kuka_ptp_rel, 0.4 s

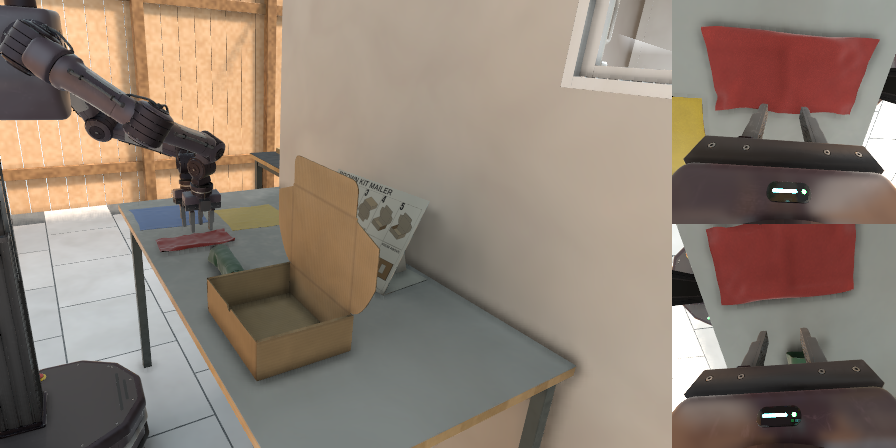R joints 55 30 -84 77 -65 -20 36, 468 -111 894, -1 13 -99, 100 3 0, 46. L joints 29 10 -40 62 -65 -55 8, 472 47 855, 0 -13 -99, -100 -3 0, 46. Torso joints 919. Base. Camera 137 -1573 1461, 46 82 -34, 88 -47 6

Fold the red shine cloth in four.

R: PTP_REL {A1 -1.53, A2 -9.56, A3 -1.51, A4 -9.80, A5 3.16, A6 -1.11, A7 -1.10}
L: PTP_REL {A1 -0.01, A2 -0.36, A3 -0.69, A4 -0.71, A5 1.30, A6 0.27, A7 -0.69}
